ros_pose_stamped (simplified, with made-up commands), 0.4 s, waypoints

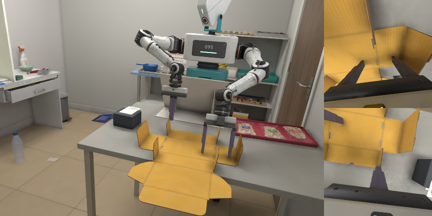R 508 -122 76, 19 0 -98, 2 -100 0, 0. L 688 131 18, 42 1 -91, -3 100 0, 105. Base. Camera 1628 119 531, -91 -24 -33, -28 96 6
right_pose: {position: {x: 0.5084, y: -0.1220, z: 0.0762}, orientation: {x: -0.995, y: -0.011, z: -0.097, w: 0.001}}
right_gripper: {position: 0.0000}
left_pose: {position: {x: 0.6876, y: 0.1305, z: 0.0184}, orientation: {x: -0.014, y: 0.976, z: 0.002, w: 0.215}}
left_gripper: {position: 0.1046}
base: {forward: 0.0000, left: 0.0000, turn_left: 0.000}

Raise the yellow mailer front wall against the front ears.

right_pose: {position: {x: 0.5620, y: -0.1214, z: 0.0964}, orientation: {x: -0.996, y: -0.011, z: -0.086, w: 0.000}}
right_gripper: {position: 0.0003}
left_pose: {position: {x: 0.6867, y: 0.1320, z: -0.0044}, orientation: {x: -0.011, y: 0.978, z: 0.001, w: 0.208}}
base: {forward: 0.0002, left: 0.0000, turn_left: 0.000}
